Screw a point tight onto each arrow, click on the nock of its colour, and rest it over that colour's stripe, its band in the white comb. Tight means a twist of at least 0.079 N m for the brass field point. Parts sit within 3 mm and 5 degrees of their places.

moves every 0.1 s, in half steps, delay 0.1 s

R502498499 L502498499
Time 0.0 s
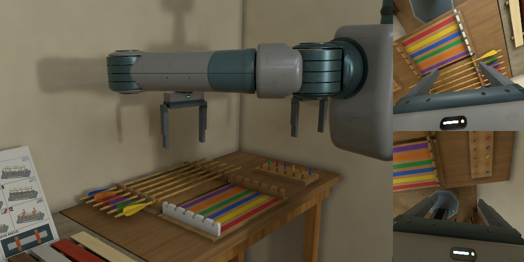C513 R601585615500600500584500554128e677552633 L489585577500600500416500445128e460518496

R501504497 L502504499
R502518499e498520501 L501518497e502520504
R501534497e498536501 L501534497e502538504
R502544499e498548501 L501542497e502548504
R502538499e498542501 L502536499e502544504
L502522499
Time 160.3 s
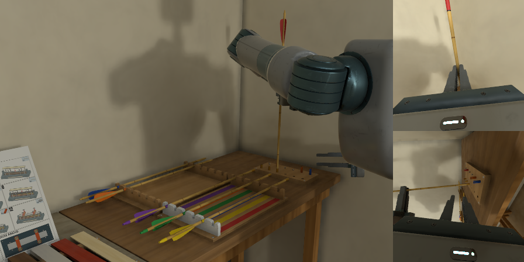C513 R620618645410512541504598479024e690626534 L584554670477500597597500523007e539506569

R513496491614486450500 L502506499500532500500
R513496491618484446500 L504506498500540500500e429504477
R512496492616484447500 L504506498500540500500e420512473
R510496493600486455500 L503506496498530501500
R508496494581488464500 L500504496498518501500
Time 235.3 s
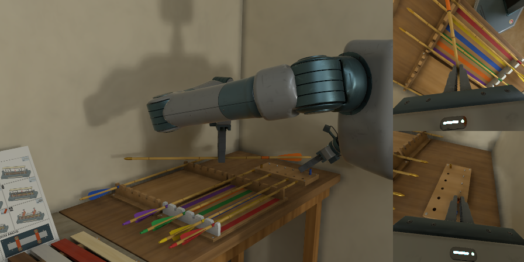C513 R610636665439566545559500580008e713600577 L522608602500600500506500400007e481548527

hold
R499496498
R499490498
R499472498
R500452496
R503440492496506504500
R505438484490512512500
R511446468478530527500
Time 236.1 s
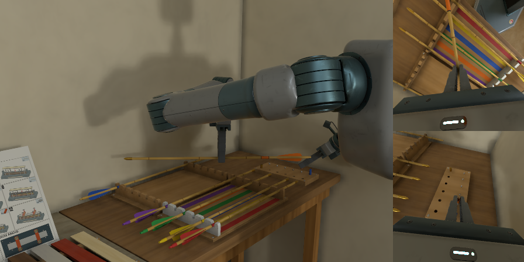C513 R610630665439565545560501580008e714598578 L522608602500600500507500400007e481548527

R517452449466548544500
R526452427450568561500e492576394
R535446413438582573500e473594368 L502498499
R541444402427590578500e449598356 L505498506
R543444398419592580500e427592358 L512498516
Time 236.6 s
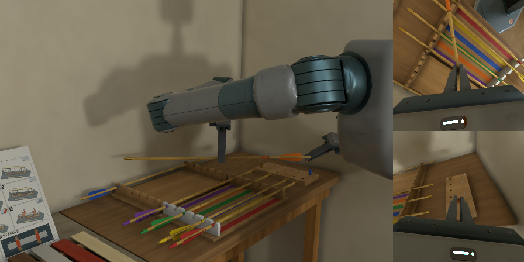C513 R613620655436558550576540551008e714608564 L522608602500600500507500400007e481548527

R544446395412588579500e411580370 L524498530
R542448396407580582500e400566384 L535498543
R534452398408570581500 L540498554
R524456403414562578500 L544498556
R505466420429548564500 L537498548
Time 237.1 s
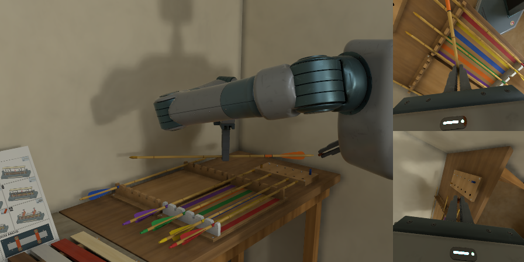C513 R622609634436554555544584469008e698624538 L526608608500600499507499400007e486548534

R485478438446534549500 L529498535
R477488462469518531500 L515496522
R479494479484508517500
R487498491
L502498499
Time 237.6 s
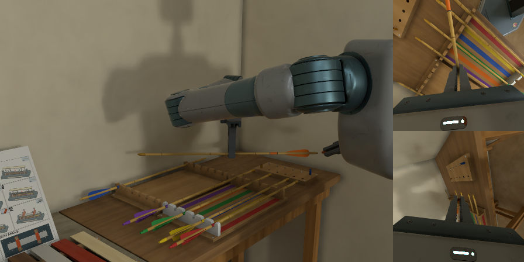C513 R620605622431551552505575434008e683628527 L532608616500600500506500400007e492548541

R498498496500500500500
hold
hold
hold
R500500500
R498502501
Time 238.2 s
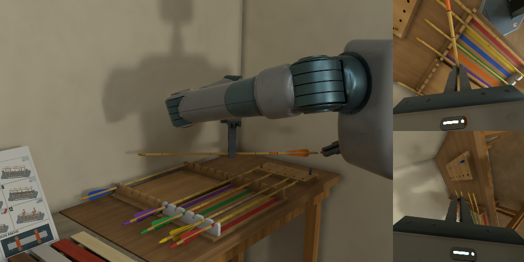C513 R619605622431550552504574433008e682628527 L532608616500600500506500400007e492548541

R496502500
R490500498
R483498497
R477498498
R472498498
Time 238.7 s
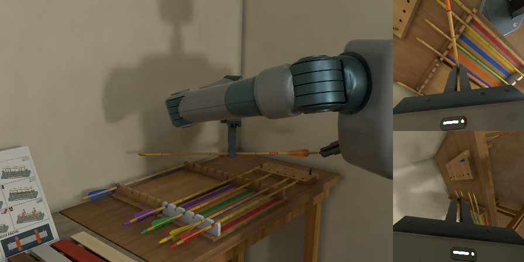C513 R617605622431550552504574433008e681628527 L532608616500600500507500400007e492548541

R471498496
R471498495
R473498495
R472496494
R475496495
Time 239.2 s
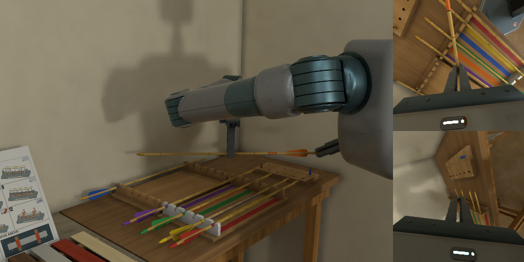C513 R613605622432551553504574433008e676629527 L530608616499600500507500400007e492548541

L515498499501502497500
hold
R487498495
R491498495
R503498496
R512498496
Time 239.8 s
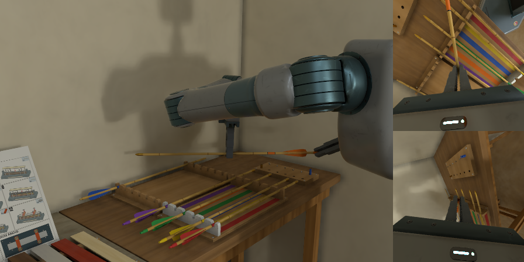C513 R612605622432551553504574433008e675629527 L530608616499600500507500400007e492548540

R517498498
R517500498
R513500500
hold
hold
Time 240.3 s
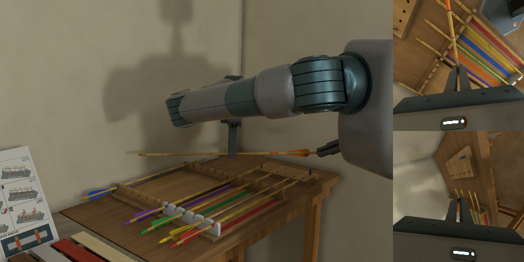C513 R615605622431550552504574433008e678629527 L532608616500600500506500400007e492548541

hold
R504498498500502500516
hold
R504498498
hold
R504498500 L498498496
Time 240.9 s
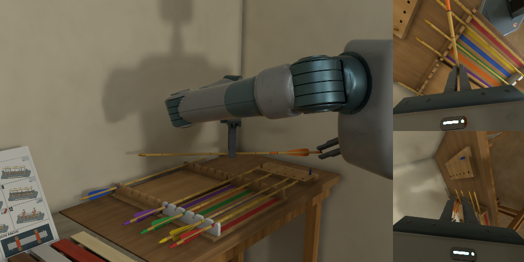C513 R615605622431550552504574433024e678629526 L532608616501600500506500400007e492548541

R518498500 L487498497
R533498499 L475498495
R551498499 L465496488500506500500
R558498500 L468494476500514500500
R547498501 L489490454500534500500
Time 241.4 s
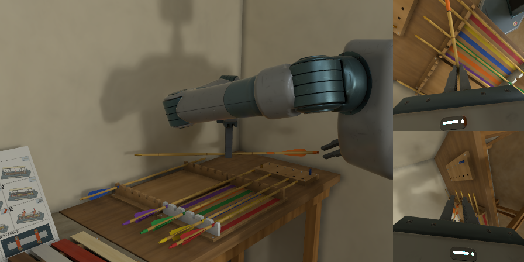C513 R620605622431550552504574433024e682628526 L528608615501600500505500400007e491548539

R526498503 L515486432500552500500
R504502512504496503500 L541482406498574501500e465494461
R487508524507492505500 L555478390498590501500e465490461
R470518553514486511500 L558478391498600501500e470488466
R454528579521480516500 L550480404497604499500e475488472
